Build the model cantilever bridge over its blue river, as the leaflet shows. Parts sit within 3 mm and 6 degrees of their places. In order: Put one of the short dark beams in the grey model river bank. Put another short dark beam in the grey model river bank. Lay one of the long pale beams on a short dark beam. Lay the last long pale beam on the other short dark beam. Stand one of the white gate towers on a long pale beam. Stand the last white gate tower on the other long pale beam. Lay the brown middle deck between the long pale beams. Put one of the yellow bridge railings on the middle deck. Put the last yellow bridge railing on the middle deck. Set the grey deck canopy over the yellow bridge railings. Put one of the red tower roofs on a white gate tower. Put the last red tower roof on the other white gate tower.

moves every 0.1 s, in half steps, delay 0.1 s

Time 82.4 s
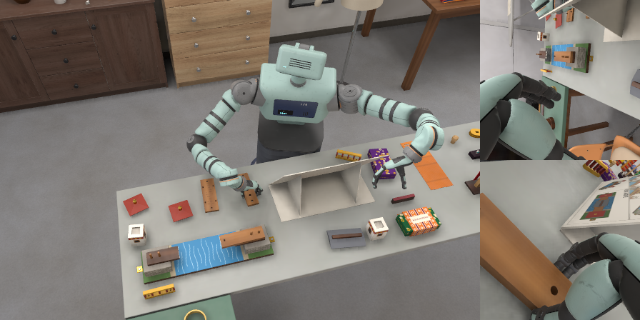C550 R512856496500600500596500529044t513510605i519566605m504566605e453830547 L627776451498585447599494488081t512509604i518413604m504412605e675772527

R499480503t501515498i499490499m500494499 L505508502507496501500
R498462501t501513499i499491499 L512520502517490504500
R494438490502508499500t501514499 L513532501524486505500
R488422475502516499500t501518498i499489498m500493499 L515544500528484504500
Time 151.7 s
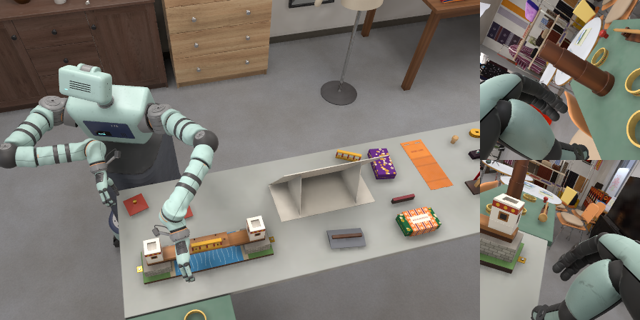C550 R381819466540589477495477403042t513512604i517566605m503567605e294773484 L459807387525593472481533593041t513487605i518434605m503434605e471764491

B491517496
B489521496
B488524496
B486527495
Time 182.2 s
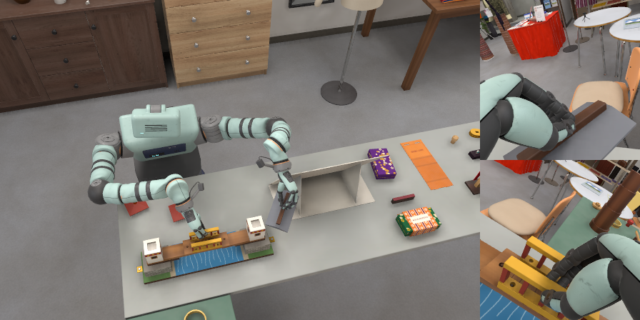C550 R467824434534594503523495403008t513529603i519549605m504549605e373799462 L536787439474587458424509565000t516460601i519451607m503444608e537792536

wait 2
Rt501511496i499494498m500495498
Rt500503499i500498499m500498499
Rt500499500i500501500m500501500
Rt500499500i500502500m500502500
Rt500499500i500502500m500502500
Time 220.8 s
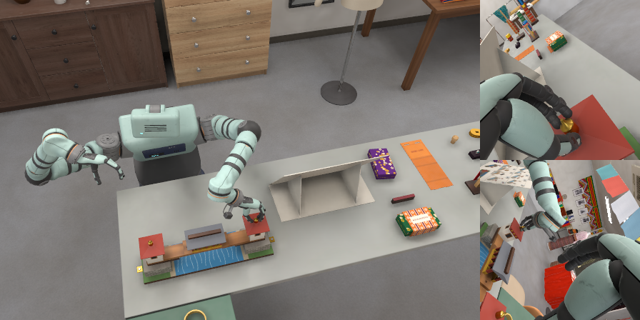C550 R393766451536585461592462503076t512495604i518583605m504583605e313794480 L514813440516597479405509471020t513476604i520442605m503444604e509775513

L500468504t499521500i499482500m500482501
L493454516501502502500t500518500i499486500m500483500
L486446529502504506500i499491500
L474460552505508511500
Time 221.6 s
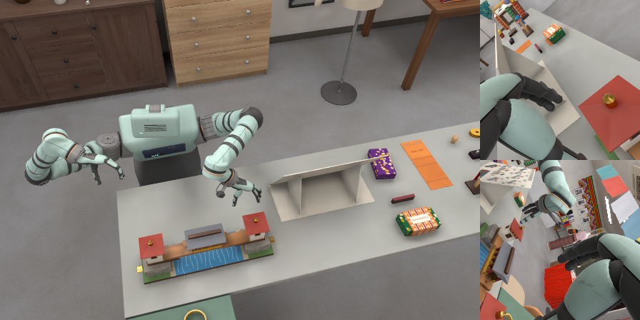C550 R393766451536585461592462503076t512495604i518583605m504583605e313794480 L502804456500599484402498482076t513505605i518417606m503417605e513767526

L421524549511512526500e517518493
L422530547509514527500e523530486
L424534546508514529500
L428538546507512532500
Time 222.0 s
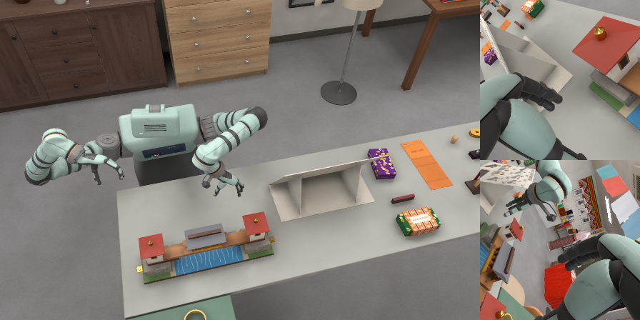C550 R393766451536585461592462503076t512495604i518583605m504583605e313794480 L487809466483598491402482490076t513505605i518417606m503417605e516770526

L436540550505512535500
L449542551505512533500
L462542550503510529500
L475540540501508523500
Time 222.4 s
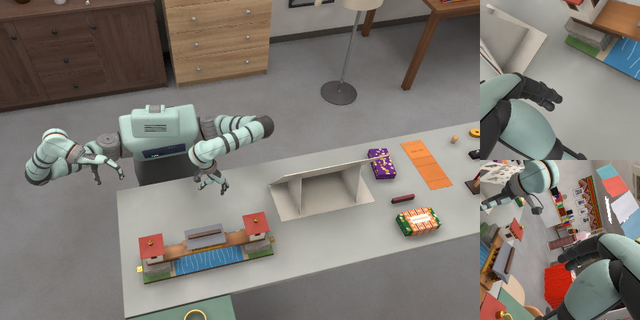C550 R393766451536585461592462503076t512495604i518583605m504583605e314794480 L472818476461592497408461498076t513505605i518417606m503417605e523779524

L488538529500504517500
L494524517
hold
L499498503501502502500
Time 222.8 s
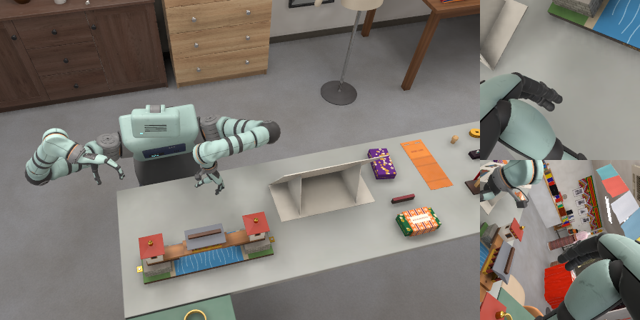C550 R393766451536585461592462503076t512495604i518583605m504583605e314794480 L468826482450587499413450501076t513505605i518417606m503417605e529787525

hold
hold
hold
hold
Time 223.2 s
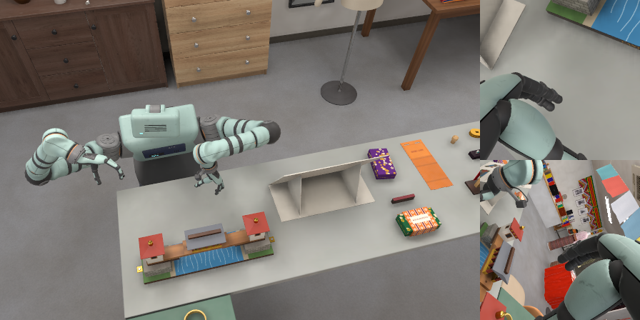C550 R393766451536585461592462503076t512495604i518583605m504583605e314794480 L468826482449586499414449502076t513505605i518417606m503417605e529787525

hold
hold
hold
hold
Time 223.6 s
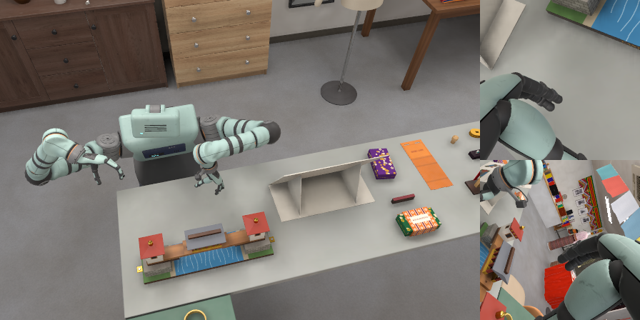C550 R393766451536585461592462503076t512495604i518583605m504583605e314794480 L468826482449586499414449502076t513505605i518417606m503417605e529787525

hold
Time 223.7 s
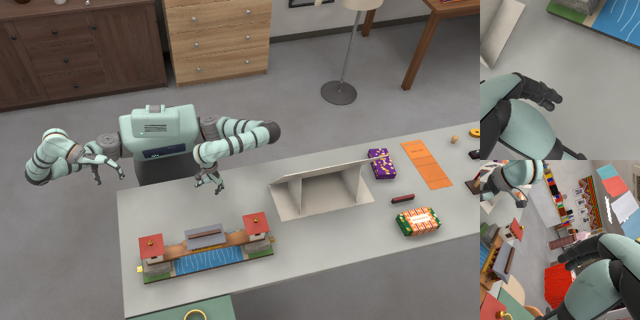C550 R393766451536585461592462503076t512495604i518583605m504583605e314794480 L468826482449586499414449502076t513505605i518417606m503417605e529787525

hold
hold
hold
hold
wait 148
done
